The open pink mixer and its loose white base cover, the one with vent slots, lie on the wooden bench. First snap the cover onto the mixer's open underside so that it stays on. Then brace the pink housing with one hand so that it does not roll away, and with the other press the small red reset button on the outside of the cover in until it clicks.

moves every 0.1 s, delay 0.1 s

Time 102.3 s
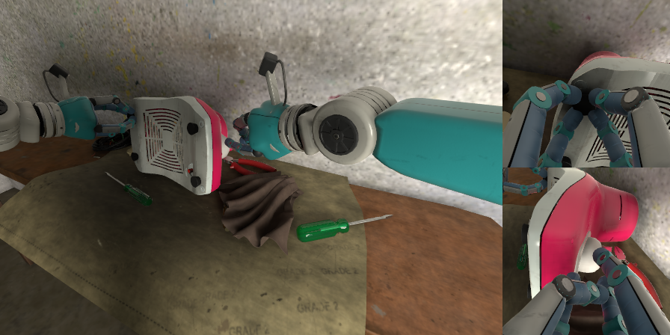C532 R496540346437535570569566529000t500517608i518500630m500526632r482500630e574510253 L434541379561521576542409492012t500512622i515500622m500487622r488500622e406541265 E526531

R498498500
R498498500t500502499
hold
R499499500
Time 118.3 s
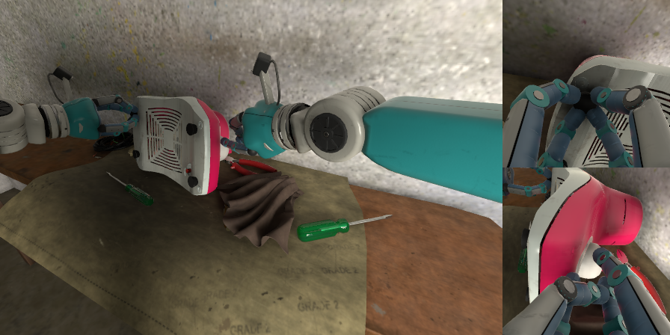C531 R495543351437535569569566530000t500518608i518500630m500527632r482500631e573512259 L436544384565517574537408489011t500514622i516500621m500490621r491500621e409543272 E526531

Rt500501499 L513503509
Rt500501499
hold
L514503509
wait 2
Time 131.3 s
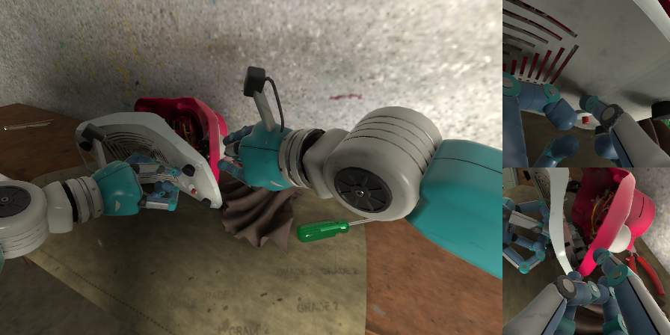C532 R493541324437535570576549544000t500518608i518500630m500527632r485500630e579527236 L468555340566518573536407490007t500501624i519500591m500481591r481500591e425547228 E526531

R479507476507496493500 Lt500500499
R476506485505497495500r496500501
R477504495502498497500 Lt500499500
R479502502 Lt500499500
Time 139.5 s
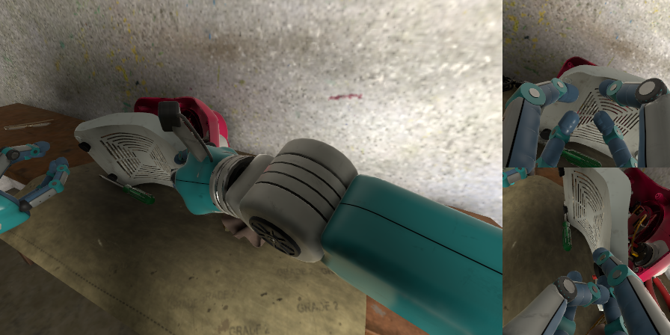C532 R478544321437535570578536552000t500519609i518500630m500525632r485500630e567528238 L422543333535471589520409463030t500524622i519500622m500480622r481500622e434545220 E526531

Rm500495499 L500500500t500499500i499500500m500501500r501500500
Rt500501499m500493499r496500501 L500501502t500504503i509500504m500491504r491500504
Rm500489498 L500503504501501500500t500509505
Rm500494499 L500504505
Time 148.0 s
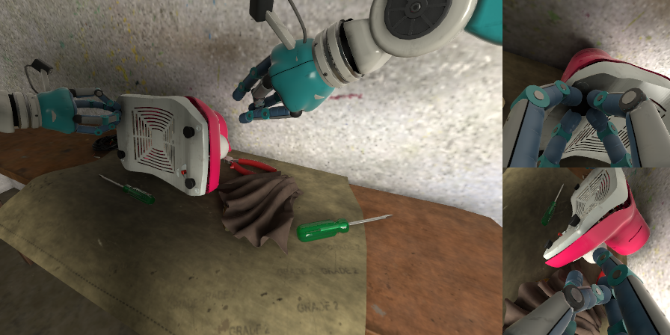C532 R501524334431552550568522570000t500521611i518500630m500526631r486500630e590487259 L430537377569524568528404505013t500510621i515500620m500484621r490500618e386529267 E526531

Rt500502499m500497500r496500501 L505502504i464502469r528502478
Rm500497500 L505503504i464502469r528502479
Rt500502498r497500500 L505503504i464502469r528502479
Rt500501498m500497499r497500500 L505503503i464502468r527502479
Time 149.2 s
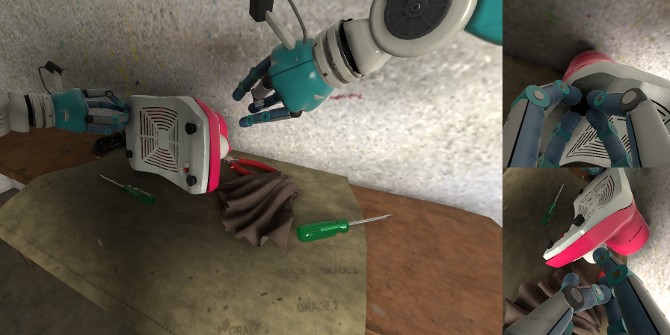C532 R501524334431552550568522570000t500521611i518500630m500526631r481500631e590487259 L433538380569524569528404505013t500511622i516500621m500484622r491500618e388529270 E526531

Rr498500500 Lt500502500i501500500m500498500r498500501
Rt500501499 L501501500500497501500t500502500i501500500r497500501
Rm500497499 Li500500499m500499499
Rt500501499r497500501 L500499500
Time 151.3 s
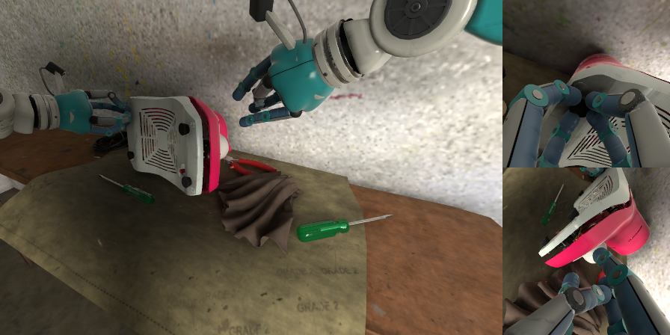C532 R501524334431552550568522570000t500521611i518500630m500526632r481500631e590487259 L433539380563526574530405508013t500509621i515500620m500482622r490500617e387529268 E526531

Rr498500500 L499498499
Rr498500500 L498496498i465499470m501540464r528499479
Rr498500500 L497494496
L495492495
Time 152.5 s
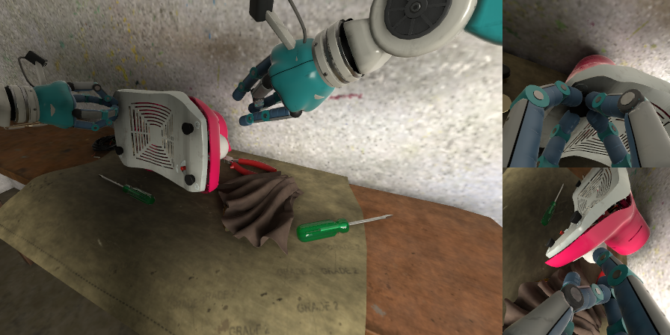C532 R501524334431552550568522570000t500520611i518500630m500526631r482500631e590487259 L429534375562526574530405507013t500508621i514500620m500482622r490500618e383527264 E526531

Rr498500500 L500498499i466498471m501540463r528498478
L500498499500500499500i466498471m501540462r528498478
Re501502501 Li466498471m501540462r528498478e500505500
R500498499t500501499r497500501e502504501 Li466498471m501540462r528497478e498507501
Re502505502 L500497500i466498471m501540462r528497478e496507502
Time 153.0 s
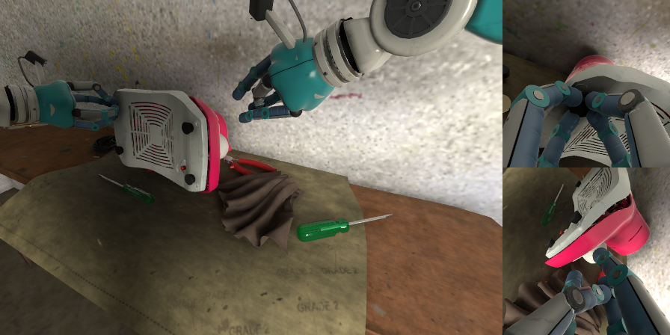C532 R501524334431552550568522570000t500521611i518500630m500526631r486500630e590487259 L429534375563525574530405507013t500508621i514500620m500482622r490500618e383527264 E526531

Rr496500501e502505502 L499496500500500499500t500475479i466498471m501540462r528497478e495507502
R499497499r496500501e503507503 Li466497471m501540462r528497478e494509502
Rr496500501e503508503 Li466497471m501540462r528497478e493510503
Re503509503 Li466497470m501541461r528497478e492511503
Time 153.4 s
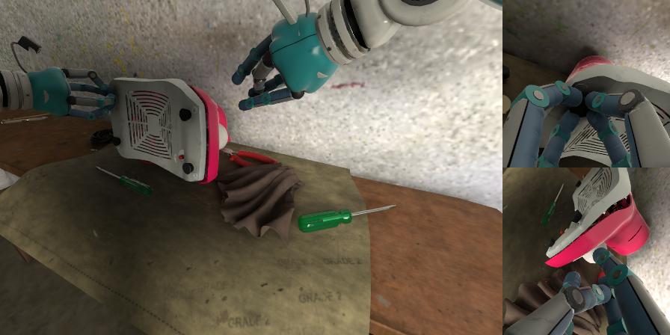C532 R498522336432553551568522569000t500521611i518500630m500526631r482500631e588488261 L427532378563525573530405507013t500508621i514500620m500482622r490500618e377530268 E526531

Re503509503 Li466497470m501541461r528497478e493511504
Rt500500499r499500500e503509503 Li466497470m501541461r528497478e493511504
Rm500498499e503509503 Li466497470m501541461r528497478e494511504
Re503509503 Li466497471m501541461r528497479e494511504
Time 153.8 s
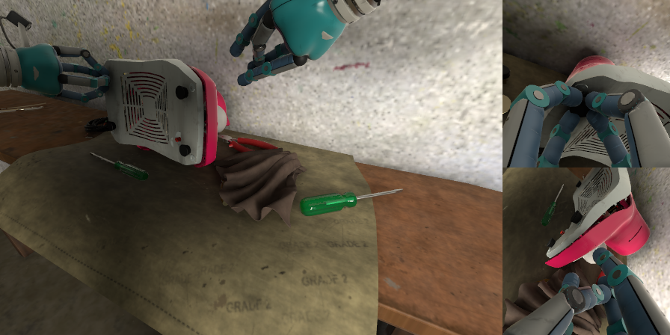C532 R495516337431552550567522570000t500520611i518500630m500526631r480500631e587485264 L424526378562525574530405507013t500508621i514500620m500482622r490500618e372527269 E526531

Rt500501499e503509503 Li466497471m501541461r528497479e494511505
R500499499m500498500r498500500e503509503 L499498500i466497471m501541461r528497479e495511505
R500499499t500502499m500497500r498500500e502508503 Li466497471m501541461r527497479e496510504
Rt500501499r498500500e501507502 L500498500t500475480i466497471m501541461r527496479e497508503
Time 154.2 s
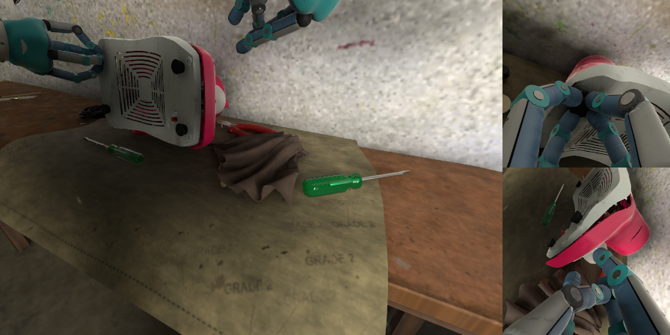C532 R497503336431553550568522570000t500520611i518500630m500525631r483500631e590477264 L426513377563525574530405507013t500508621i514500620m500482622r490500618e371520270 E526531

Re501506502 Li466497471m501541461r527496479e498506502
R500500499t500501499m500497500e501505501 L500499499i466497470m501541460r527496479e498505502
Rr496500501 Li466497470m501541460r527496479e499504501
Li466497470m501541460r527496479
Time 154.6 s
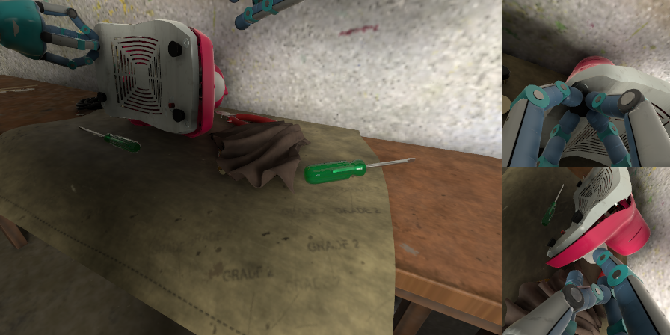C531 R498498337431552550568522570000t500520611i518500630m500526631r486500630e592473266 L428507379563525573530405507013t500508621i514500620m500482622r490500618e371516273 E526531

Rm500498500 Li466497470m501541460r527496479
Lt500476480i466497470m501541460r527496479
Rr497500500 Li466496470m501541460r527496479
Rm500497499r497500500 Li466496470m501541459r527496479
Rt500501499 Li466496470m501541459r527496479
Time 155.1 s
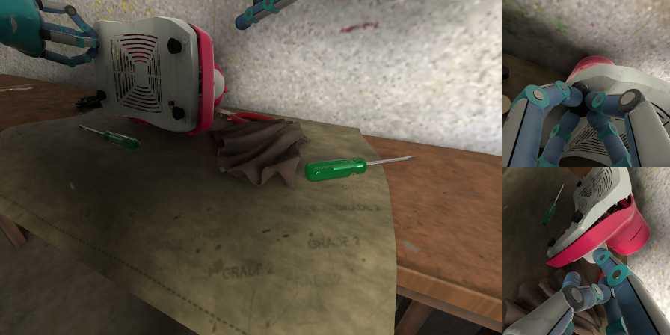C531 R497497336431552550568522570000t500520611i518500630m500527632r482500631e591473265 L426507377563525574530405507013t500508621i514500620m500482622r490500618e370516272 E526531

Rt500491507i511500502m500504500r487500502 Li466496470m501541459r527496479
Rt500465518i537500500m500521500r457500499 Li466496471m501541460r527496480
Rt500437520i559500491m500538496r437500490 Li466496471m501541460r527496480
Rt500418507i563500481m500543492r436500481 Lt501476481i466496470m501541459r527496480
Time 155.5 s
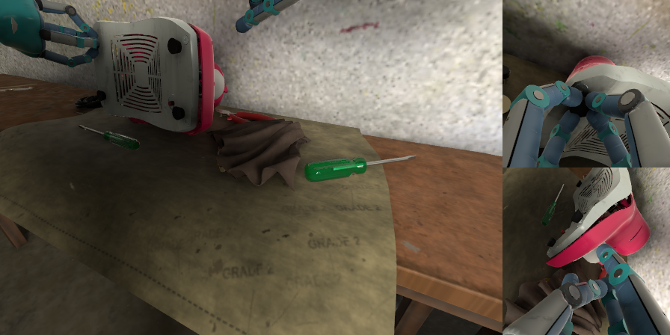C531 R497497336431552550568522570021t500502623i536500633m500536632r463500633e591473265 L426507377563525574530405507013t500508621i514500620m500482622r490500618e370516272 E526531

Rt500439497i550500477m500532491r452500477 Li466496470m501541459r527496480
Rt500462491 Li466496470m501541459r527495480
Rt500486494 Li466496470m501541459r527495480
Ri506500495m500503498r493500494 Li466496470m501541459r527495480
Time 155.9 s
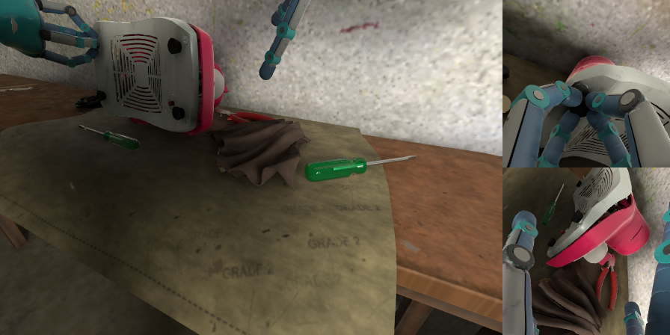C531 R497497336431552550568522570126t500430625i592500612m500572624r408500612e591473265 L426507377563525574530405507013t500508621i514500620m500482622r490500618e370516272 E526531

Li466496470m501541459r526495480 E501499
Rt500500499m500499500 Li466496470m501541458r526495480 E515484
Li466496470m501541458r526495480 E538459
Li466496470m501541458r526495480 E560435
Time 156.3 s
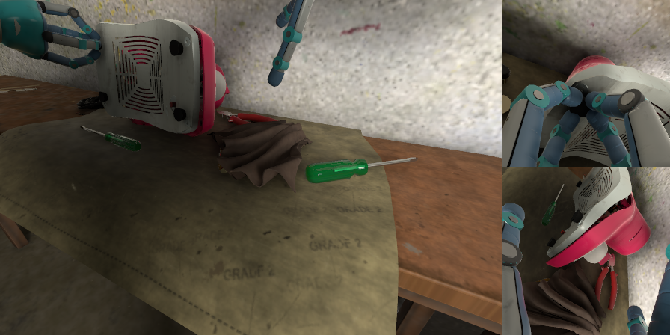C531 R498498336431552550568522570126t500427623i596500609m500573623r404500608e591473264 L427508377563525573530405507013t500508621i514500620m500482622r490500618e370517272 E527531

Li466496470m501541458r526495480 E567427
Li466496470m501541458r526495480 E553443
Lt501477482i466496470m501541458r526495481
Li466496470m501541458r526495481
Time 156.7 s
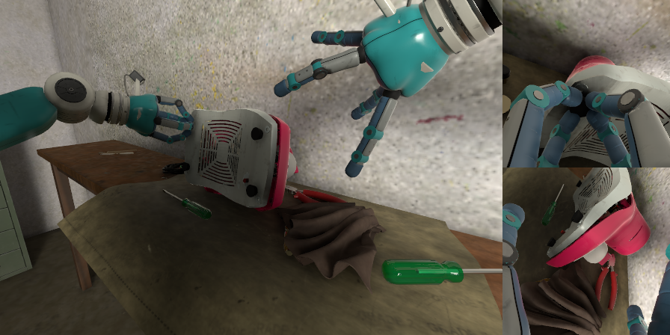C517 R524505332444552564582522553126t500427623i596500609m500572623r404500608e600481242 L464515388578525558531405500013t500508621i514500620m500482622r490500618e386524297 E541515

Li466495470m501541458r526495481
Li466495470m501541458r526495481
Li466495470m501541458r526495481
Li466495470m501541458r526494481
Rt500501501 Li466495470m501541458r526494481
R498499501t500511501m500491500 L500499500499500499500i466495470m501541457r526494481
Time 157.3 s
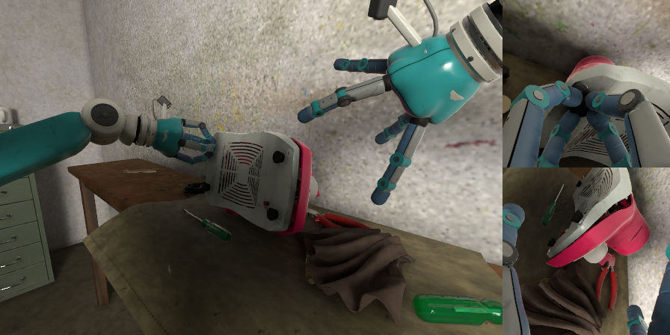C513 R532507330449552568585522547126t500427623i596500609m500572623r404500608e601483235 L476517390582525552531405498013t500509621i514500620m500482622r490500618e391526306 E544512

R497501502t500513501m500488500 L500499500499501499500t501477482i466495470m501541457r526494481
R496503504501500500500t500511500m500489500 L500500500498503499500t501477482i466495470m501541457r526494481
R494504506t500508499m500490499 L500500500497504499500t501477482i466495470m501541457r526494481
R493505507501500501500t500506499m500497499 L501501500496504499500i466495470m501541457r526494481
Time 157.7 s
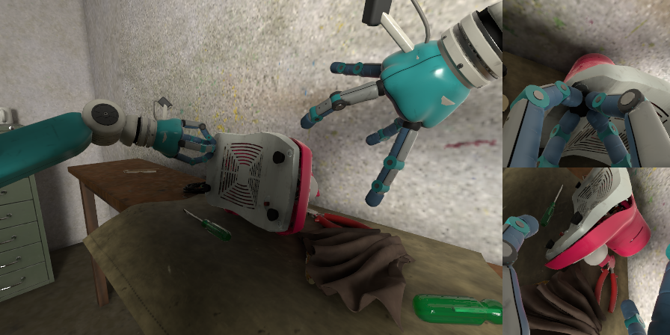C513 R531508332449552568585522547107t500440624i596500609m500560624r404500608e600484236 L476517390583526549530405499013t500509621i514500619m500482622r490500618e392526306 E544512

R494505507501500501500t500505500m500496500 L501501499496504499500t501477482i466495470m501541457r526494481
R494505506t500496500m500497500 L501501499496504499500t501477482i466495470m501541457r525494481
R493505506501500500500t500500501i499500501m500489501r503500503 L501501500496504499500t501477482i466495471m501541457r525494481
R494504506502500500500t500502500i500500499m500498500r500500501 L503501501497504499500t501477482i467495471m501541457r526494480
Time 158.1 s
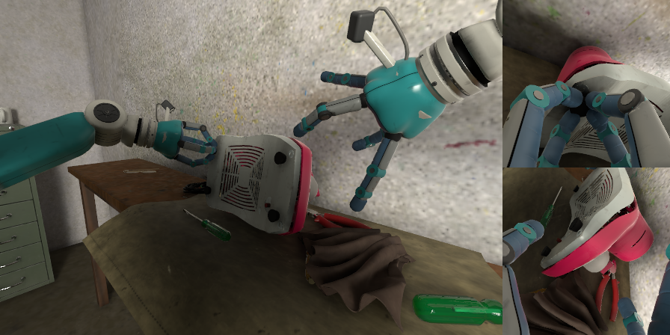C513 R527511335448550569585522548099t500442624i596500609m500554623r404500608e595486239 L477519390587528541529404503013t500509621i514500619m500482622r490500619e393526309 E544512

R496503505i499500500m500495500r501500501 L506502502498503499500i467495472m501541458r526494481
R497502504t500502499i501500499m500503499r499500499 L507502502499502499500i467495471m501541457r526494480
R497501502 L505501502i467495472m501541457r526494480
R498500501i502500498 L504501501500501499500i467495472m501541457r526494480
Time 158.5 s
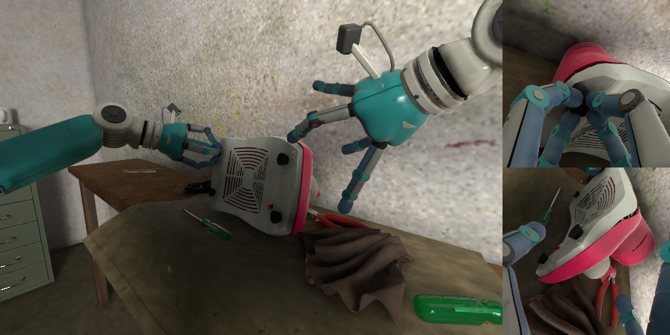C513 R522512335450550571586522546092t500446623i593500611m500551623r405500610e588487236 L477520390589528535529404503013t500509621i514500619m500482622r490500619e391526312 E544512

R499499500i503500497m500502500 L503500501i467495472m501541457r526494480
R499499499500500501500 Li467494472m501541457r526494480
Ri502500498 L501499499i467494472m501541457r526494480
Lt501477483i467494472m501541457r526493481
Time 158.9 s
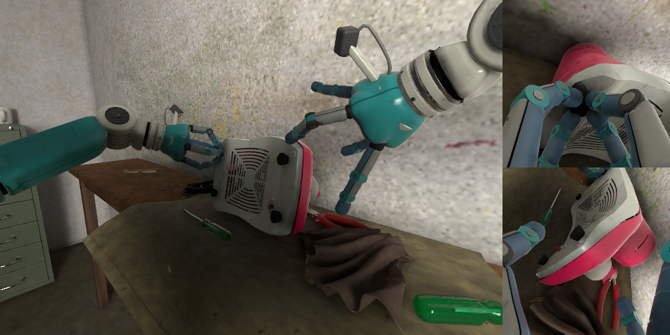C513 R522513335449549571586523546095t500446623i593500611m500554623r405500610e587488236 L478520391590527535528404502013t500509621i514500619m500482622r490500619e393527313 E544512

R500498500 Li467494472m501541457r525493480
Ri502500498 Li467494472m501541457r526493480
Li467494472m501541456r526493480
Ri502500498 L501500499i467494472m501541456r525493480
Ri502500498 L502500499500498499500i467494472m501541456r525493480
Ri502500498 L502501499500497499500i467494472m501541456r525493480
Ri502500498 L503501499501497499500i466494472m501541457r525493481
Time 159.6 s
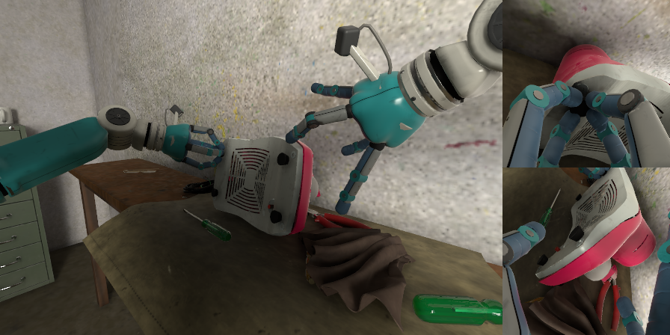C513 R522513335449549571586523546095t500446623i591500613m500554623r405500610e587488236 L478520391589526536527404502013t500509621i514500619m500482622r490500618e393527312 E544512

L504501499501496498500i466494472m501541457r525493481
L504502499501495498500t501477482i466494471m501541456r525493481
Ri504500497 L503502499500496498500t501477482i465494470m501541456r525493481
L503502499500497499500i465494470m501541457r525493482
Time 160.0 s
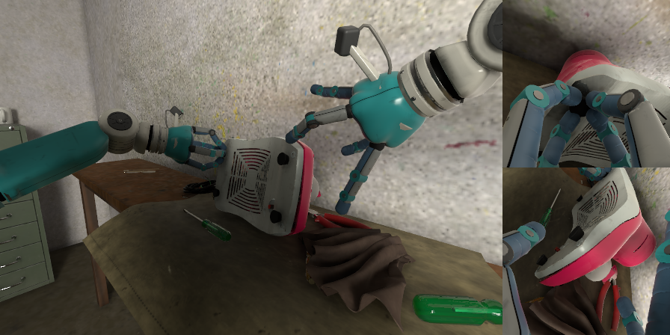C513 R522513335449549571586523546095t500446623i590500614m500554623r405500610e587488236 L479520391588523542525403502013t500509621i515500620m500483621r491500618e393529311 E544512

L504503499500497499500t501477482i465494469m501541456r524493482
Ri503500497 Lt501478483i465494469m501541457r524493483
Ri503500497 Lt501478483i465494469m501541457r525493483
Ri503500497 L500499501501498500500t501478483i465494469m501541457r524493483
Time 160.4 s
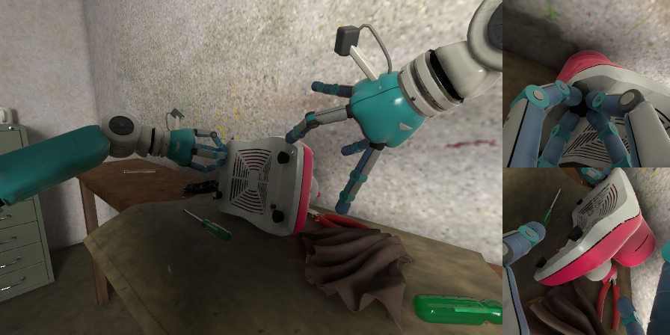C513 R526513338448549569585523548095t500446623i593500611m500554623r405500610e593488240 L482522392586523545524403503013t500509621i515500620m500482622r490500618e397530309 E544512

Ri502500498 Lt501478483i465494469m501541456r524493483
L501499501500499500500t501478483i465494469m501541457r524492484
Lt501478483i465494469m502541457r524492484
Ri504500496 Lt501478483i465494469m502541457r524492484
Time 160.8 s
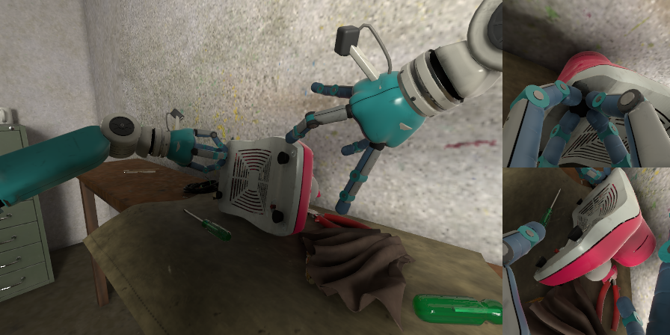C513 R526513338448549569585523548095t500446623i592500612m500554623r405500610e593488240 L482522392586522546524403503013t500509621i515500620m500483621r490500618e397530309 E544512

Lt501478483i465494469m502541457r524492484
L500498501t501478483i465494468m502541456r524492484
L501498501t501478483i465494468m502541456r524492484
L502499502t501478483i465494468m502541456r524492484
L503499502t501478483i465494468m502541456r524492484
L504500502t501478483i464494468m502541456r524492484
L504500503499499500500t501478483i464494468m502541456r523492485
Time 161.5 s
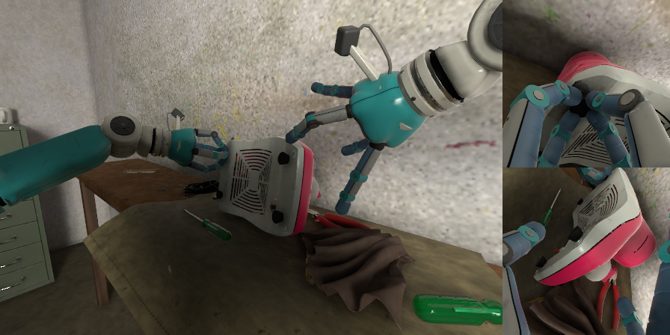C511 R529512336449549570586523547095t500446623i592500612m500554623r405500610e595488237 L487521391587522544524403502013t500509621i515500620m500483621r490500618e401529310 E544512

L505501503t501478483i464494468m502541456r523492485
L505501503t501478483i464494468m502541456r523492485
L505502503t501478483i464494467m502541456r523492485
L506503503t501478483i464494467m502540456r523492486
L506503503500499500500t501478483i464494467m502540456r522492486
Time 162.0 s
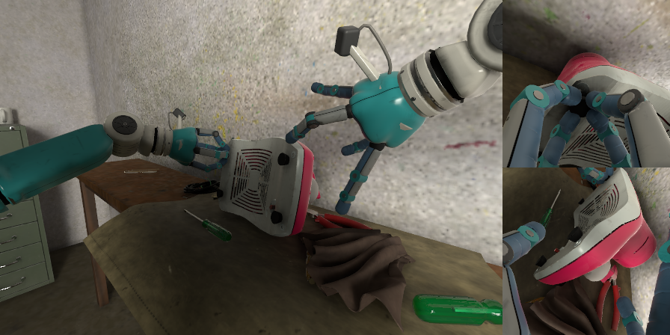C511 R529512336449549570586522547095t500446623i592500612m500554623r405500610e595488237 L488521392587522544524403503013t500509621i515500620m500483621r490500617e401529311 E544512

Lt500473476i465500469m500539466r530500474
hold
hold
hold
L507503503
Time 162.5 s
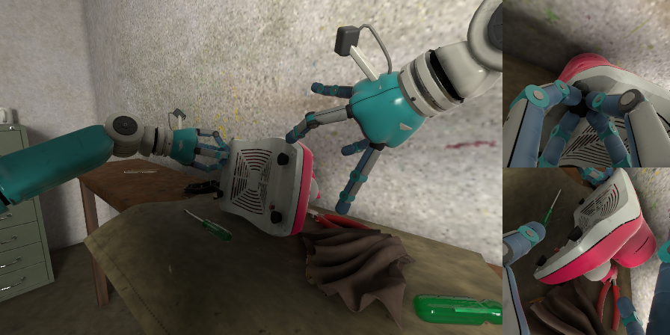C512 R525511340449549570586522547095t500446623i592500612m500554623r405500610e591486241 L483519396587522544524403503013t500509621i515500620m500483621r490500617e397528315 E544512

hold
L508503504
hold
L509503504
hold
L510503504
hold
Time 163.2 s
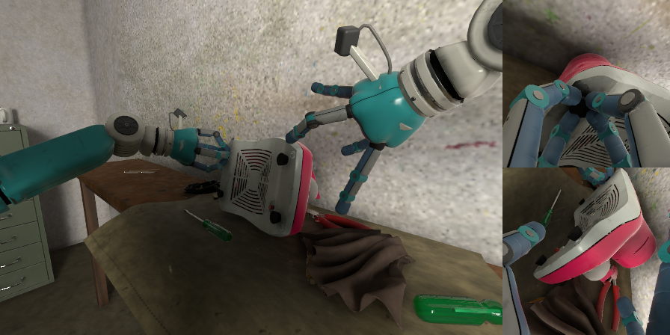C512 R531511338449549571586522546095t500446623i592500612m500554623r405500610e597487240 L490520395587523544524403502012t500509621i515500620m500483621r490500617e403528314 E544512

R502500501500500500500
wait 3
L510504505
hold
L511504505
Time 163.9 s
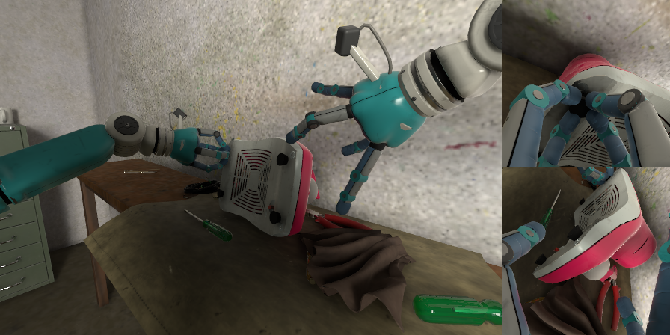C512 R531511338449549571586522546095t500446623i592500612m500554623r405500610e597487240 L490520395587523544524403502012t500509621i515500620m500483621r490500617e403528314 E544512

hold
hold
L512504505
hold
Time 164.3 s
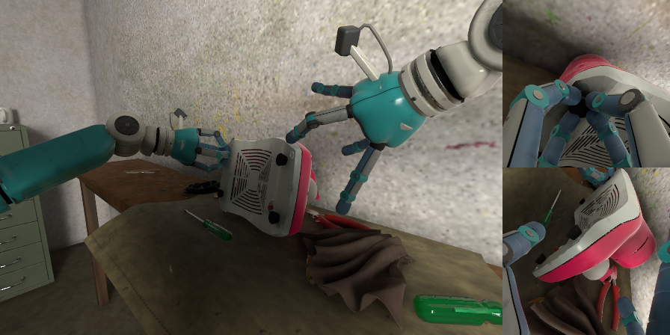C512 R531511338449549571586522546095t500446623i592500612m500554623r405500610e597487240 L490520395587523545524403502012t500509621i516500620m500483621r490500617e404528315 E544512

hold
hold
L513504505
hold
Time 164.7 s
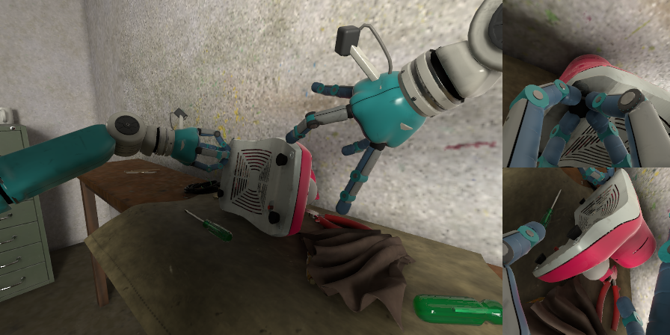C512 R531511338449549571586522546095t500446623i592500612m500554623r405500610e597487240 L490520396587523545524403502012t500508621i516500620m500483621r490500617e404528315 E544512

hold
L514505506
hold
hold
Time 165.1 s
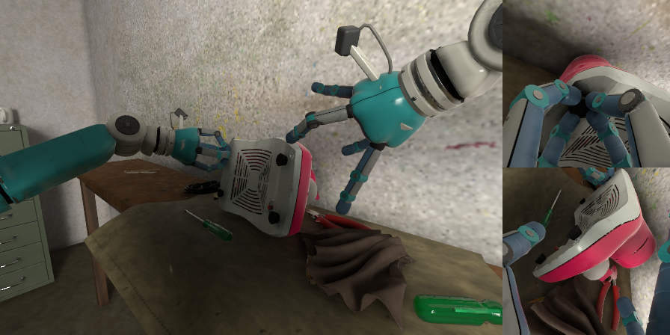C512 R531511338449549571586522546095t500446623i592500612m500554623r405500610e597487240 L490520396587523545524403502012t500508621i516500620m500483621r491500617e404528315 E544512

hold
L515505506
hold
hold
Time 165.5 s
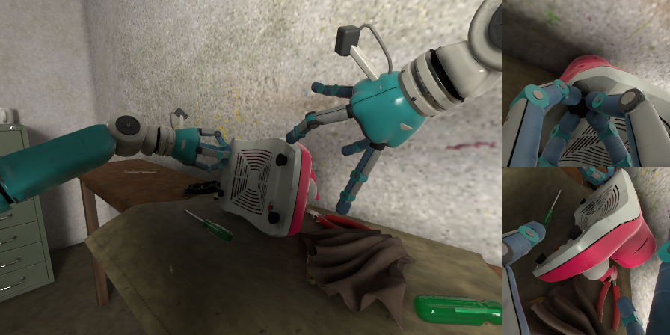C512 R531511338449549571586522546095t500446623i592500612m500554623r405500610e597487240 L490520396587523545524403502012t500508620i516500620m500483621r491500617e404528315 E544512

L514505505
L512504505
L511504504
L509504503
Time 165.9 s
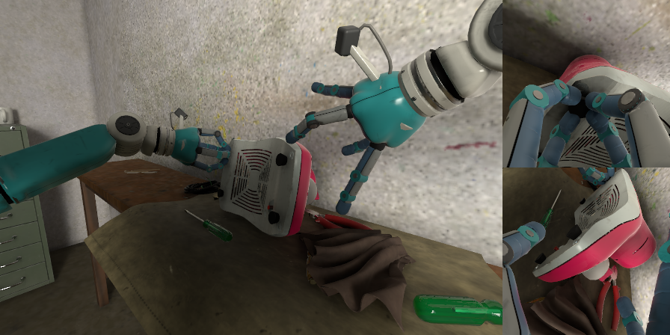C512 R531511338449549571586522546095t500446623i592500612m500554623r405500610e597487240 L490520396587523545524403503012t500508620i516500620m500483621r491500617e404528315 E544512

L508504502
L506503501
L505503501
L503503500
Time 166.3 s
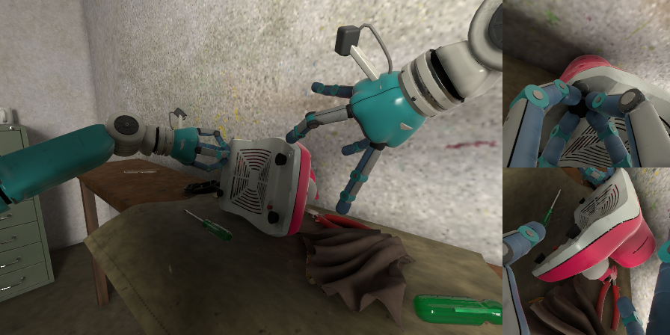C512 R525511340449549570586522547095t500446623i592500612m500554623r405500610e591486241 L483519397586522545524403503012t500508620i516500620m500483621r491500617e397528315 E544512

L502502499
L501502499
L500501498
L499501498
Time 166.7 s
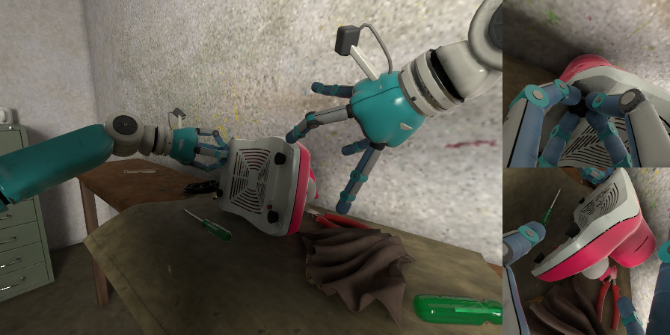C513 R522513335449549571586522546095t500446623i592500612m500554623r405500610e587488236 L481521392587522544524403503012t500508620i516500620m500483621r491500617e394529311 E544512

L499500497
hold
L499499498
L498499498t500474478r529500475
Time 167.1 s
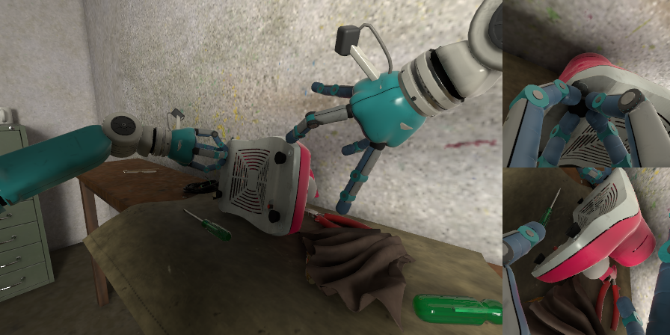C513 R522513335449549571586522546095t500446623i592500612m500554623r405500610e587488236 L480521392587523544524403503012t500508620i516500620m500483621r491500617e393529310 E544512

hold
L499498498
hold
hold
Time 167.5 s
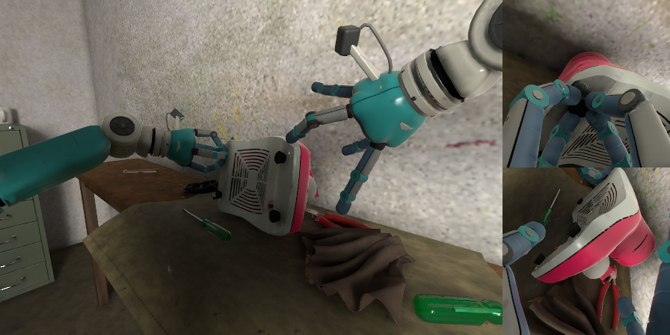C513 R522513335449549571586522546095t500446623i592500612m500554623r405500610e587488236 L480521391587523544524403503012t500508620i516500620m500482621r491500617e393529310 E544512

hold
hold
L498498498
hold
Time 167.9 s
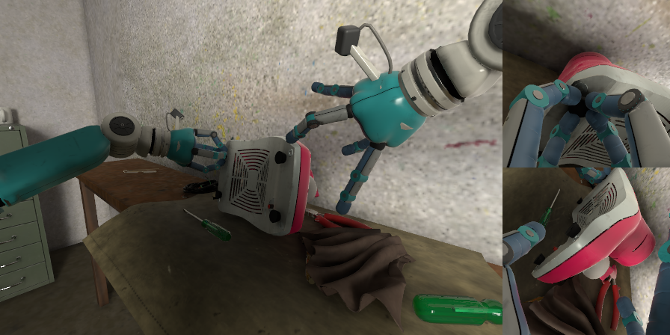C513 R522513335449549571586522546095t500446623i592500612m500554623r405500610e587488236 L480521391587523544524403503013t500508621i516500620m500482621r491500617e393529310 E544512

hold
L498497499
hold
hold
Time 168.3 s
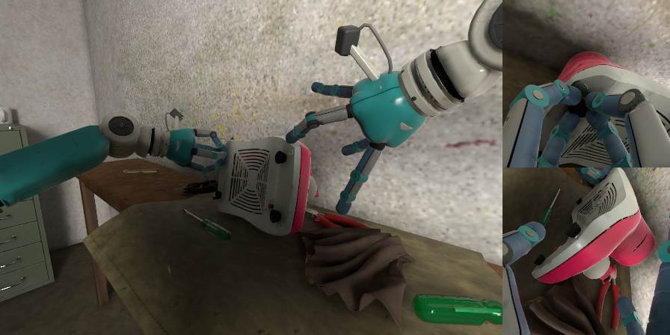C513 R522513335449549571586522546095t500446623i592500612m500554623r405500610e587488236 L480521391587523544524403503013t500508621i515500620m500482621r491500617e393529310 E544512

R497501502500501500500 L499498499
R495503505500502499500
R493505508500502499500 L500498499
R492506510500503499500
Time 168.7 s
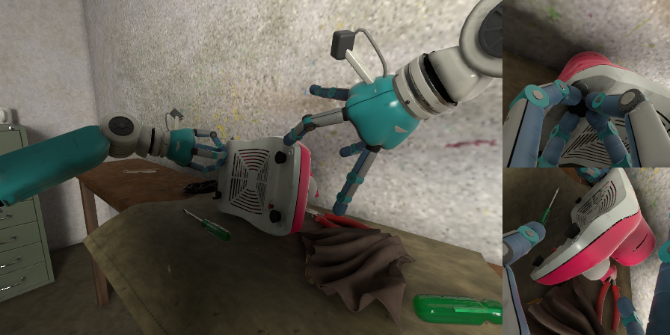C513 R524514339449550570586522546095t500446623i592500612m500554623r405500610e590489242 L482522392586523546524403503013t500508621i515500620m500482621r491500617e397530309 E544512

R492507511 L500498500
R492507511 L500499500
R492507511
R492506511
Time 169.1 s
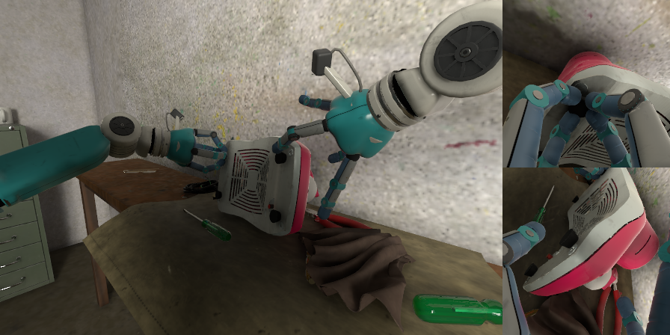C513 R518518342453550573588521542095t500446623i592500612m500554623r405500610e578490241 L480521391587523544524403503013t500508621i516500620m500482621r491500617e393529310 E544512

R493505509
R495504507e490499505 L501498500
R496502505
R497501504
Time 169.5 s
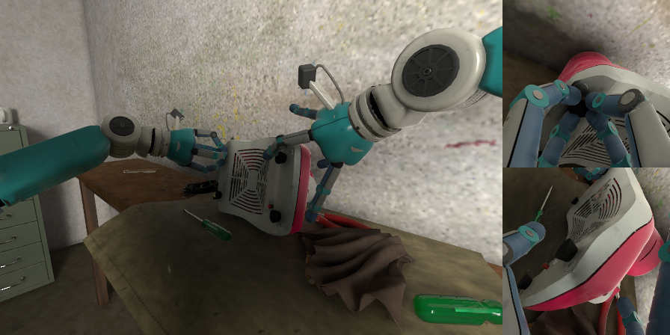C513 R515520346453550573588522542095t500446623i592500612m500554623r405500610e574490243 L480521391587523544524403503013t500508621i515500620m500482621r491500617e393529310 E544512

hold
hold
hold
Rt500505500m500495500
